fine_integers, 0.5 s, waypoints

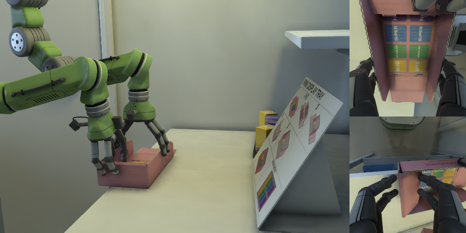R 471 -87 59, 12 21 -97, -2 98 21, 44, tips 18 -30 147, 18 29 146, -18 30 147, -18 -30 146. L 501 58 58, 0 0 -100, -100 2 0, 126, tips 19 76 145, 18 -76 145, -18 -76 145, -18 76 145. Base. Camera 868 -1043 405, -23 95 -21, 97 23 -2
47125,-8727,5860,-45,30033,3140,4381,1848,-3036,14652,1842,2945,14630,-1842,2965,14673,-1842,-3020,14623,50138,5829,5752,-22016,22375,60,12610,1914,7556,14548,1842,-7559,14497,-1842,-7555,14522,-1842,7614,14499,0,0,0

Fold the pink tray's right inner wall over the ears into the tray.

47149,-9073,4839,-65,30042,2808,3494,1848,-2293,14651,1842,2717,14629,-1842,2263,14672,-1842,-2486,14622,50137,5806,5677,-22020,22363,50,12311,1911,7039,14707,1842,-6877,14764,-1842,-6966,14779,-1842,7032,14752,2,-11,-1
